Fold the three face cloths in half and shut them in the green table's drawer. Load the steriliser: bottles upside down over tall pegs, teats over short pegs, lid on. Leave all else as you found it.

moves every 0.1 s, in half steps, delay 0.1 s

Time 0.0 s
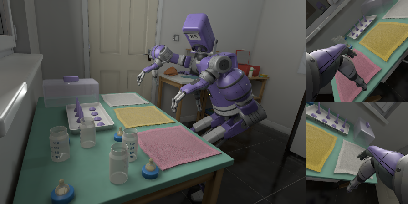C518 R495564535500600500401500485096t515488623i521606624m504606625r487607622e505520613 L539566431500600500599500515096t515512623i521394624m504394625r487393622e615569440

hold
E496490
E485464
E472431
E461404
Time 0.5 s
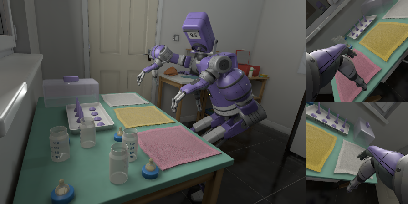C518 R495564535500600500401500485096t515488623i521606624m504606625r487607622e505520613 L539566431500600500599500515096t515512623i521394624m504394625r487393622e615569440

E457393
E461404
E473434
hold
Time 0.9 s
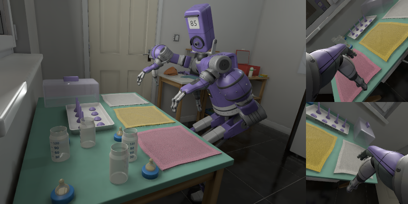C518 R495564535500600500401500485096t515488623i521606624m504606625r487607622e505520613 L539566431500600500599500515096t515512623i521394624m504394625r487393622e615569440

hold
hold
hold
hold
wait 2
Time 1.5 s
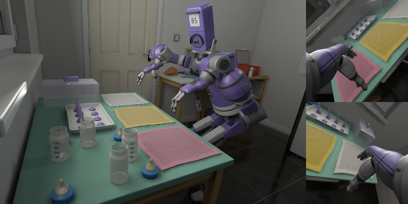C518 R495564535500600500401500485096t515488623i521606624m504606625r487607622e505520613 L539566431500600500599500515096t515512623i521394624m504394625r487393622e615569440

R500494500 L500494500
R500480500e503486500 L500480500e500482500
R500464500e506472499 L500464500e503466500
R502452501e507462501 L500454500e501456498
R502446501e507458501 L500446500e499452494
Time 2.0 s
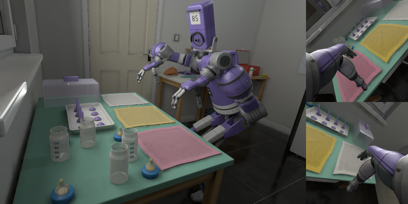C518 R495560535500600500401500485096t515488623i521606624m504606625r487607622e505517613 L539561431500600500599500515096t515512623i521394624m504394625r487393622e615565440

R500450500499500502500e507458501 L500450500e501452496
R500458500e507460501 L500456500e503458500
R500456500e507458501 L500456500499500502500e501458498
R498460499e506462499 L500460500e501462498
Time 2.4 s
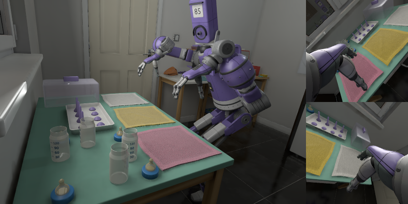C518 R495549535499600500401499485096t515488623i521606624m504606625r487607622e507508614 L539550431500600500599500515096t515512623i521394624m504394625r487393622e615554439

R498464499e506466499 L500464500500500500500e500464500
R500470500501500498500e504468501 L500468500e502464501
R500476500e504474501 L500476500e502470504
R500492500 L500492500
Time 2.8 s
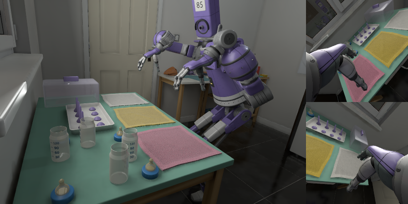C518 R495540535500600500401500485096t515488623i521606624m504606625r487607622e508500614 L539542431500600500599500515096t515512623i521394624m504394625r487393622e615546439

hold
L500500500501500498500
hold
hold
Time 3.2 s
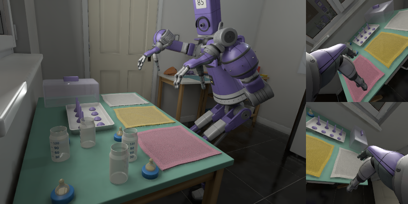C518 R495540535500600500401500485096t515488623i521606624m504606625r487607622e509499614 L539541431500600500599500515096t515512623i521394624m504394625r487393622e615544439

B499499501
B497495507
B492489519
L500498503 B486481531
